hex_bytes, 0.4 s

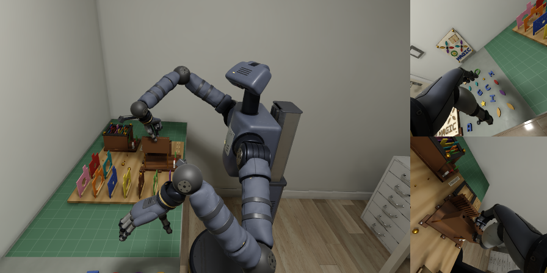R -213 566 1028, 34 94 -1, -6 3 100, 12, tips 14 32 124, 23 59 124, 6 59 125, -10 43 56, -22 42 51. L -121 538 442, 0 100 0, 100 0 4, 96, tips 15 12 123, 21 -106 124, 4 -106 125, -13 -107 122, -28 -104 102. Base. Camera 784, 3 46 89, 100 -7 0

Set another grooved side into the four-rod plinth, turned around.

8AA80B9E8800800800FFF800800800800800800800800800800800800800800800800800800800800800000800800800800800800800800800800800800800800800800800800
